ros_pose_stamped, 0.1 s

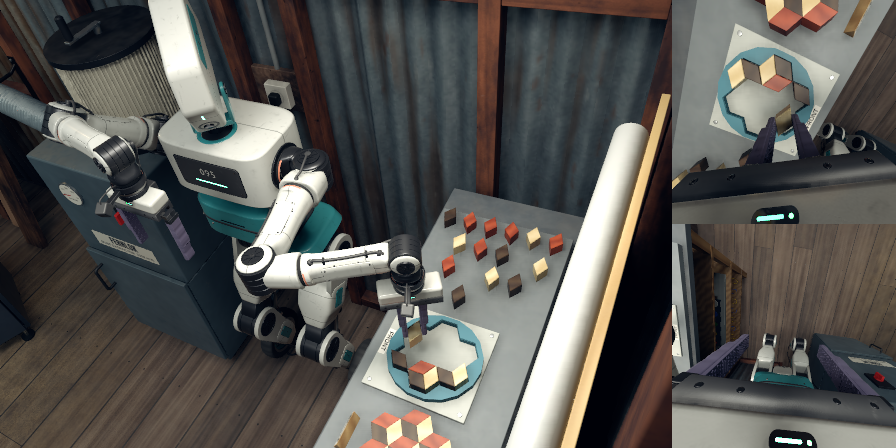R 370 42 1174, 0 0 -100, 0 -100 0, 128. L 244 572 963, -1 0 -100, 53 -85 0, 30. Base. Camera 877 923 2073, -55 -43 -71, -47 87 -16
right_pose: {position: {x: 0.3701, y: 0.0421, z: 1.1744}, orientation: {x: -1.000, y: 0.000, z: -0.001, w: 0.001}}
right_gripper: {position: 0.1280}
left_pose: {position: {x: 0.2442, y: 0.5716, z: 0.9634}, orientation: {x: 0.962, y: 0.275, z: -0.004, w: 0.001}}
left_gripper: {position: 0.0297}
base: {forward: 0.0000, left: 0.0000, turn_left: 0.000}

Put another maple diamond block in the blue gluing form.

right_pose: {position: {x: 0.3700, y: 0.0421, z: 1.1744}, orientation: {x: -1.000, y: 0.000, z: 0.000, w: 0.001}}
left_pose: {position: {x: 0.2722, y: 0.5810, z: 0.9608}, orientation: {x: 0.965, y: 0.262, z: 0.000, w: 0.000}}
left_gripper: {position: 0.0207}
